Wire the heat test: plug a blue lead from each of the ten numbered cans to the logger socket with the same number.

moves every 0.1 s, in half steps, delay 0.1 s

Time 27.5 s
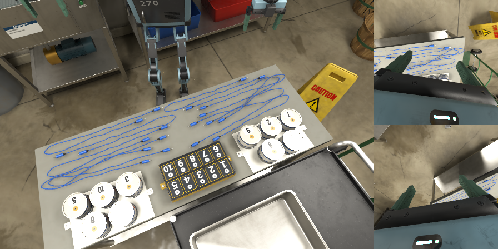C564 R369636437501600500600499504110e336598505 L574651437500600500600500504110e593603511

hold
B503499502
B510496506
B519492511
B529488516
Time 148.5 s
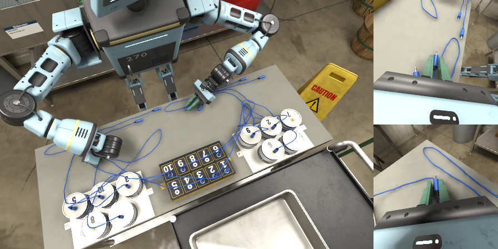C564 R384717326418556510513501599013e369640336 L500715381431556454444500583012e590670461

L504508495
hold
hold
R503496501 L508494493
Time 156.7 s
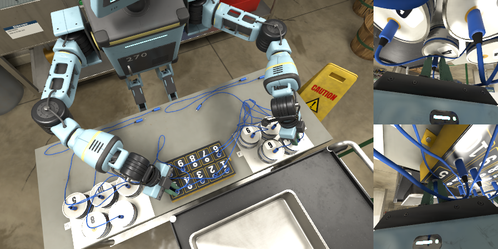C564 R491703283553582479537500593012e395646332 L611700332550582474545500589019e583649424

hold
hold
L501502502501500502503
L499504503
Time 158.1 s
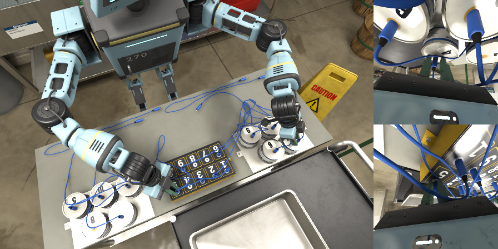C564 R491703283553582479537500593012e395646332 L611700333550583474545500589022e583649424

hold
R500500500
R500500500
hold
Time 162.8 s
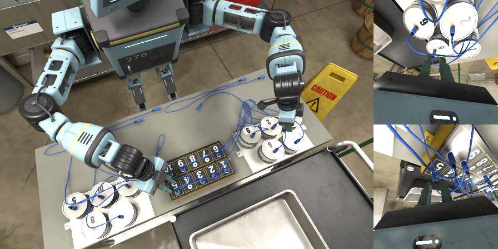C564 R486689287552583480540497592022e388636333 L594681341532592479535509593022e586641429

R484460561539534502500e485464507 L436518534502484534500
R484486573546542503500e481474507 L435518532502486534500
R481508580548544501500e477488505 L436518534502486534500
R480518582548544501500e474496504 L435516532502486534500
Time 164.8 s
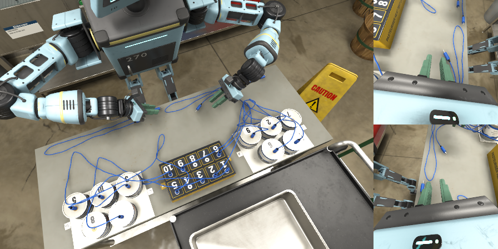C564 R466699371571563533553485416022e357636341 L525700377431566471465505593022e592658465

R494528532522520501500e499522498 L471524513500494516500
R496534524517516501500e485562502 L477528512500496512500
R497532514512512500500e475578508 L485526509500498507500
R496526509e480562510 L491520505
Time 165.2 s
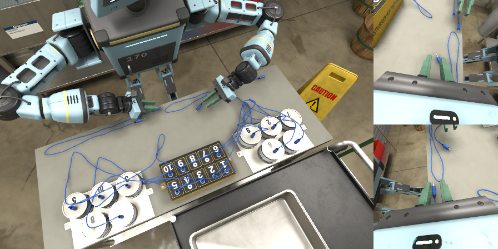C564 R464706378575557532540499408022e354647342 L519705380425558468461500592022e592660467

R497516507e490534506 L497512502
hold
L500502500
hold
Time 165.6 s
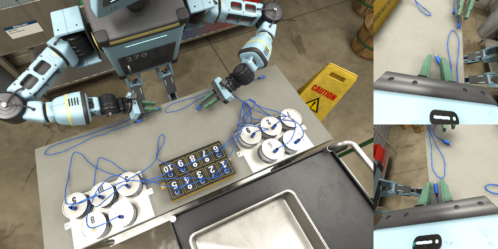C564 R464709379576557532539500408022e352651343 L518707381425557468460500592022e592661467

hold
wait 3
L500498500
hold
hold
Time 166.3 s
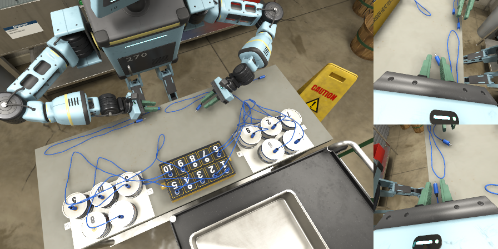C564 R464709379576557532539500408022e352651343 L518707381425557468460500592022e592661467

hold
R502516508e492542507
R506530513e489574513
R502534508e494560513 L499500498
R500528500e495534510
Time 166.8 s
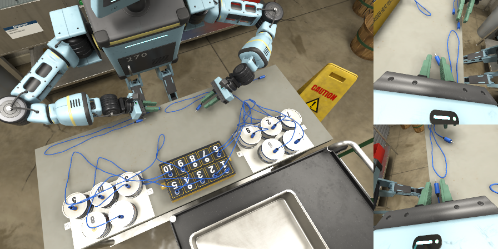C564 R465713381575557533539500408022e351662345 L518707381425558468460500592022e592661467

R499522498e495524508
R500516500
R500510500
R500510500e497516507
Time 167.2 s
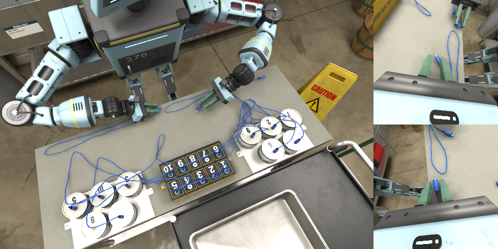C564 R464716381576557532539500408022e351665346 L518707381425558468460500592022e592661467

R500510500499502503478e497516507
hold
R502510499498500501500
R503510493
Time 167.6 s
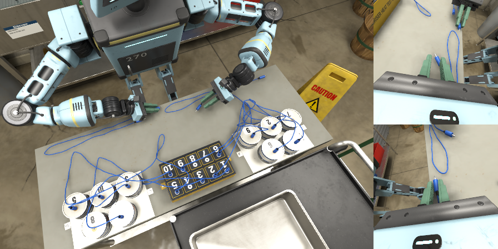C564 R464716382576557532539500408012e350666347 L518707381425558468460500592022e592661467

hold
hold
R501498490e497504502 L502500499500498500505
R500480484e491498505
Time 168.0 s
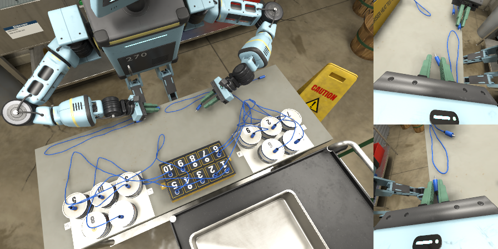C564 R464716381576557532539500408012e350667347 L518707381425557467460500592027e592661467

R496444481496498505500e490472499 L499500498500496500500
R491414473491494508500e493444492 L496500500500494500500
R485400460483490515500e497426488 L497500502500494500500
R478400445477486523500e506422487 L497500502500492500500
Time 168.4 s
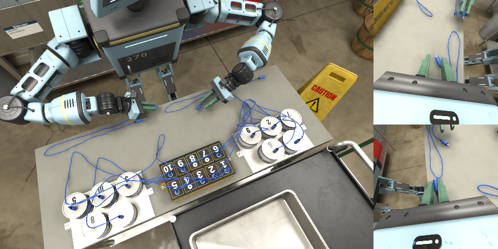C564 R462700374571564530542496410012e348656346 L518707381426557464456500590027e592661468

R469424418472484527500e503432493 L496500500500492500500
R462452395472482527500 L496500500500492500500
R456470382472482527500 L496502500500494500500
R457478379470484528500 L497500499500494500500
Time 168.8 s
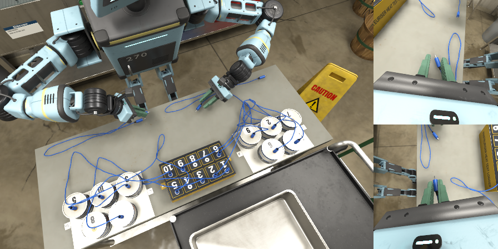C564 R455688353553582522556487418012e349645345 L517707381429557460451500587027e592660469

R459480378470484528500 L498500501500492500500
R459480378470484528500 L497500502500492500500
R458480376470484528500e529468487 L496500500500492500500
R459480375468484529500e529470487 L496500500500492500500
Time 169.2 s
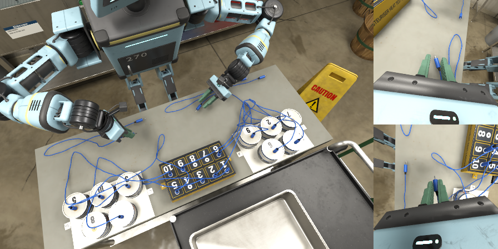C564 R445683327533594508569482429012e353639342 L516707381431558456446500584027e592659470

R459480375468484529500e536474485 L496500500500494500500
R458482376470484528500e532478487 L497500499500494500500
R456482374470484528500e535476488 L497498499500492500500
R456482374468484529500 L496500500500492500500
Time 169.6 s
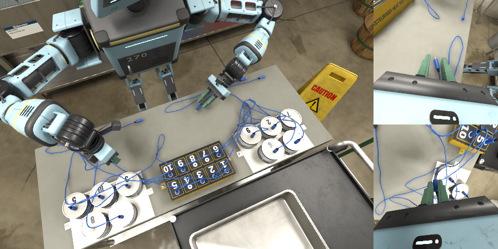C564 R436679300513599490581483443012e360634340 L515707381434558452442500581027e592659471

R459480375468484529500 L496498500498494501500
R459486375468484529500 L497502502500494500500
R458484373467484527500 L496500500500492500500
R459490378467484527500e534492491 L496500500500492500500
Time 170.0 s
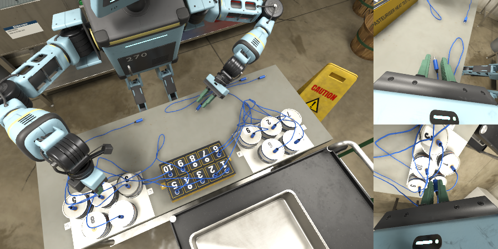C564 R427674273496595468590489457012e369631337 L514707381436557449437500578027e592659472

R463524394468484529500e528502492 L496500500500492500500
R471558414469484526500 L498500501500494500500
R483576445476488519500 L498500501500494500500
R491578473487492513500 L497502499500494500500
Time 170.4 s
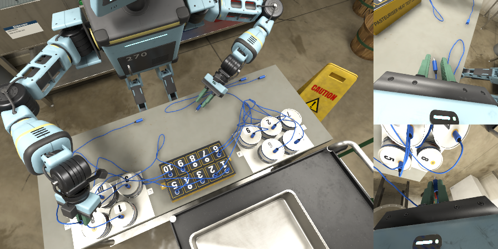C564 R420683255485585449595498469012e373635335 L514707381439557445433500575027e592659472

R498556489492496507500 L497500499500494500500
R500534496
R501518497
R499508498
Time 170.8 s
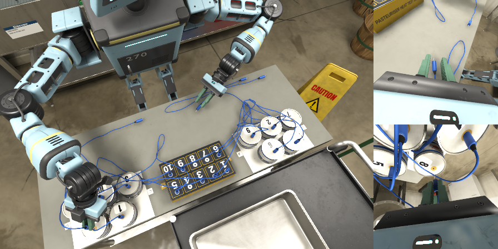C564 R420692253483583446596500470012e373639335 L513707381440557444431500573027e592659472

hold
hold
R499504498 L499506503500498500500e499512505
R498510497 L499514503500496500500e496524509
R498512497 L498516504e491536512
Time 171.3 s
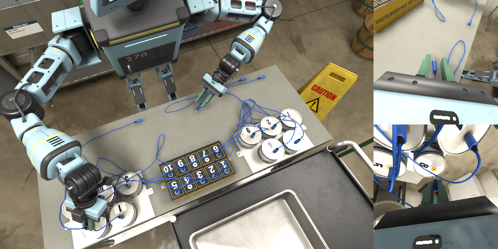C564 R420692253483583446596500471012e373639335 L513708381441557443431500572027e591660473

R500510496 L498514504500496500500e489540516
R501514497 L500520504500496500500e489536516
R500516500 L501526502
R500516500 L500524500
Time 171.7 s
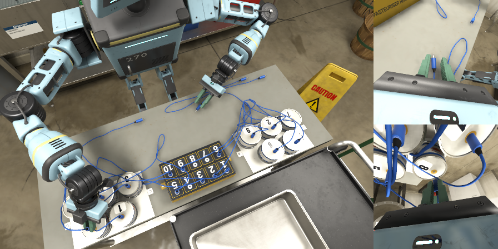C564 R420695252483583446596500471012e374641334 L513712382442557442429500570027e589669476

R500518500 L500520500
R499514498e503496501 L500514500
R500510500e502500499 L500508500
R500510500e500504500 L500506500500500500474
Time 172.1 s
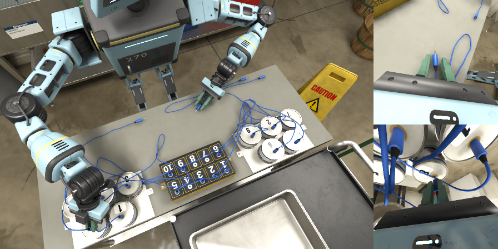C564 R420699252483582446596500471012e374641334 L513716382442557442429500570027e589670476

R500516500
R500510500
R500510500
hold
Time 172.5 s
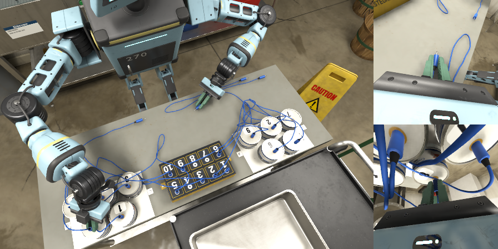C564 R420700252483582446596500471012e374642334 L513716383442557442429500571012e589670476

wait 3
R500514500
R498522501
R498526501
R498530501
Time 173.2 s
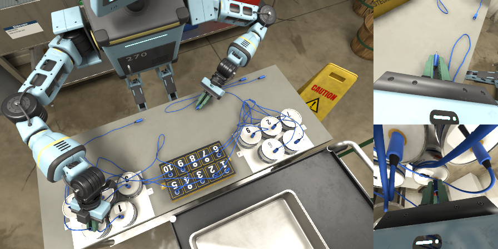C564 R420701252483582445596500471012e374643334 L513716383442557441429500571012e589670476

R498526501
R497528502
hold
hold
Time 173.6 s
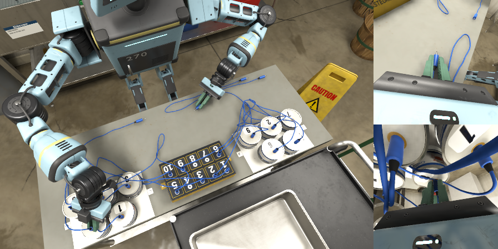C564 R420702252483581444596499471012e374643334 L513716383442556441429500571012e589670476

R497522499
R497514499
R499504498
R500496500
R500494500
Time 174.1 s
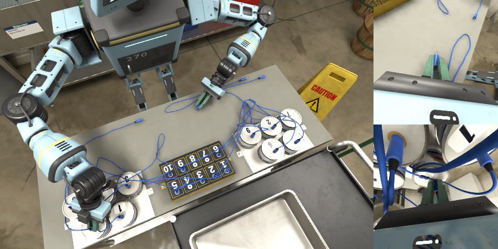C564 R420702252483582445596500471012e374643334 L513716383442557442429500571012e589670476

hold
hold
R500496500500500500510 L501496495
L502482492
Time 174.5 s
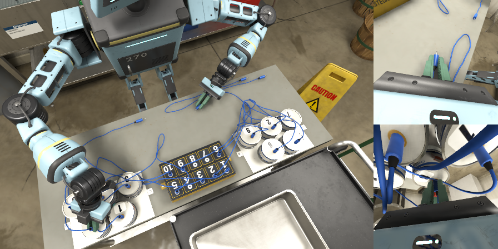C564 R420702252484583446596500471012e374643334 L513716382442557442429500571012e589670476

R500502500 L498456485501504495500
R501504502 L497436480499510487500
R501492506 L496420474497520476500
R503472512 L495412468497528464500
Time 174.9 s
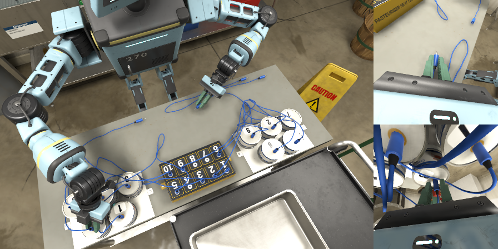C564 R420701252484583446596500471022e374643334 L513705379444561444433506574012e590669469

R507446524e487468506 L494418455497532460500
R511426538e482458509 L493430439496532458500
R514422557504504495500e475458513 L491450424497532457500
R516432579512508488500 L490468410496534455500
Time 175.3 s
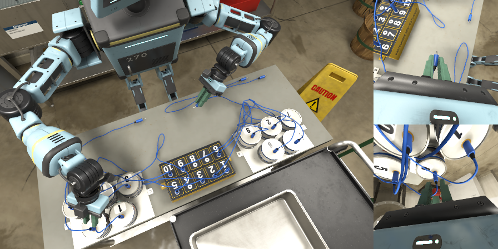C564 R421690257484583446596500471022e371637336 L512689370451574454454523586012e589669450

R520470598524514478500 L487480405496534455500
R524508612535518469500 L489482404496532455500e448460380
R525524618542522465500 L489480404495532456500e444450392
R524528621544524464500 L489480404495532456500e436450403
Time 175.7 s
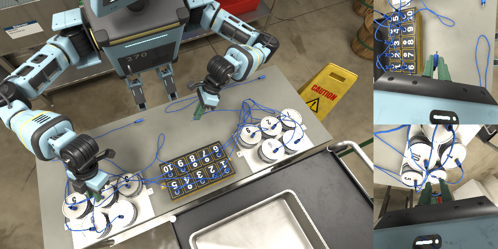C564 R427683281495594465590489459022e362634339 L509682346469588463492536593012e576659414

R524528621543524462500 L489482404495532456500e431450413
R526528620542522461500 L490482403495534456500e424448422
R526530620544522461500 L490482403495534456500e420450429
R526528620544524461500 L490482403495532456500e415450437
